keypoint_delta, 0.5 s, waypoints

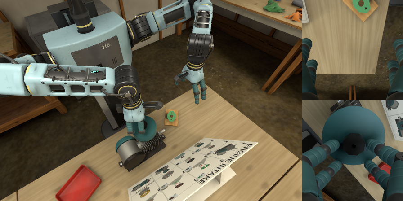R -82 494 270, 0 100 0, 1 0 -100, 37, tips 18 -27 131, 19 27 131, -19 26 131, -19 -26 131. L 134 508 439, 0 100 1, -54 -1 84, 112, tips 19 66 131, 19 -66 131, -19 -66 131, -19 66 131. Base. Camera 723, -5 79 61, 100 7 0

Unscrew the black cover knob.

R506500515544499479456499519t500500500i500500500m500500500r500500500 L500500500 B500500500
